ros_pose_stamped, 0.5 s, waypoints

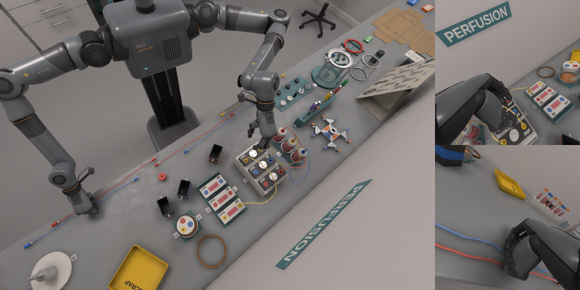R 474 -529 779, 1 -1 -100, 100 -9 1, 0, tips 18 37 107, 24 50 109, 6 44 68, -13 40 60. L 600 173 1070, 0 -26 -97, -100 -1 1, 32, tips 17 -23 124, 26 -71 125, 6 -71 124, -13 -40 66. Base. Camera 809 -139 1780, -33 23 -92, 46 89 6
right_pose: {position: {x: 0.4739, y: -0.5285, z: 0.7792}, orientation: {x: 0.739, y: 0.674, z: -0.001, w: 0.009}}
right_gripper: {position: 0.0000}
right_thumb: {thumb_x: 0.0176, thumb_y: 0.0367, thumb_z: 0.1075}
right_index: {index_x: 0.0242, index_y: 0.0501, index_z: 0.1090}
right_middle: {middle_x: 0.0056, middle_y: 0.0440, middle_z: 0.0680}
right_ring: {ring_x: -0.0133, ring_y: 0.0403, ring_z: 0.0600}
left_pose: {position: {x: 0.5996, y: 0.1734, z: 1.0699}, orientation: {x: 0.705, y: -0.698, z: 0.089, w: 0.093}}
left_gripper: {position: 0.0320}
left_thumb: {thumb_x: 0.0172, thumb_y: -0.0226, thumb_z: 0.1235}
left_index: {index_x: 0.0257, index_y: -0.0714, index_z: 0.1246}
left_middle: {middle_x: 0.0056, middle_y: -0.0709, middle_z: 0.1244}
left_ring: {ring_x: -0.0131, ring_y: -0.0403, ring_z: 0.0664}
base: {forward: 0.0000, left: 0.0000, turn_left: 0.000}

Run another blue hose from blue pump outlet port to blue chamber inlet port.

right_pose: {position: {x: 0.4734, y: -0.5287, z: 0.7832}, orientation: {x: 0.739, y: 0.674, z: -0.002, w: 0.008}}
right_thumb: {thumb_x: 0.0176, thumb_y: 0.0410, thumb_z: 0.1060}
right_index: {index_x: 0.0232, index_y: 0.0454, index_z: 0.1065}
right_middle: {middle_x: 0.0056, middle_y: 0.0440, middle_z: 0.0650}
right_ring: {ring_x: -0.0133, ring_y: 0.0420, ring_z: 0.0579}
left_pose: {position: {x: 0.6003, y: 0.1729, z: 1.0695}, orientation: {x: 0.705, y: -0.698, z: 0.089, w: 0.093}}
left_gripper: {position: 0.0322}
left_thumb: {thumb_x: 0.0169, thumb_y: -0.0230, thumb_z: 0.1241}
left_index: {index_x: 0.0260, index_y: -0.0715, index_z: 0.1248}
left_middle: {middle_x: 0.0056, middle_y: -0.0707, middle_z: 0.1244}
left_ring: {ring_x: -0.0132, ring_y: -0.0402, ring_z: 0.0665}
